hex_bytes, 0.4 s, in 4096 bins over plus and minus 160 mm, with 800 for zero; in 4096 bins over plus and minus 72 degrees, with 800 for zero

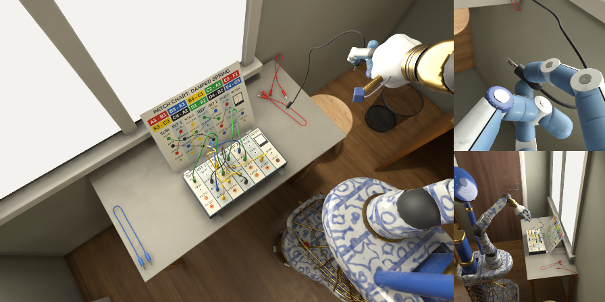R 290 463 398, -15 72 68, -15 -70 70, 16, tips 0 28 102, 10 -2 142, -10 -1 143. Base. Camera 995, 1 93 37, 100 -1 0

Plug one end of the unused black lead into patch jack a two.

80F8637417C8803801E69800800800800800800800800800800800800
